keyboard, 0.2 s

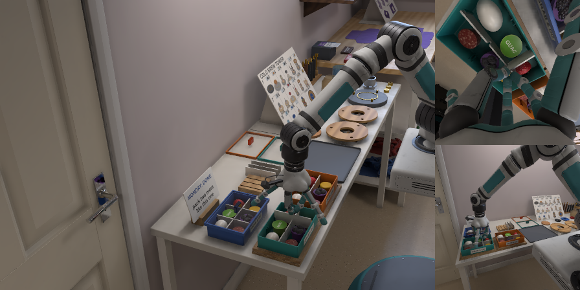R 177 901 1249, -3 100 -3, 48 4 88, 5, tips 0 -5 145, 112 -37 129, 7 10 146, -8 11 146, -112 -36 130. Base. Camera 988, -3 47 88, 100 6 0

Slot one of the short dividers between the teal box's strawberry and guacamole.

> a1 r5 s6 k3 j1 z10 thumb 0 -9 1 middle 3 3 1 ring -1 1 0 little -1 -1 -1
